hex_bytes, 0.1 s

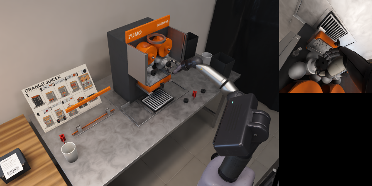R 188 755 1091, -66 0 75, -29 92 -27, 43, tips 12 11 104, 20 67 105, 5 67 105, -9 34 55. Base. Camera 1775, 0 68 74, 100 0 0

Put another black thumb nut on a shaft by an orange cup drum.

7FD8037CA80080080076E800800800800800800800800800800800800800800800
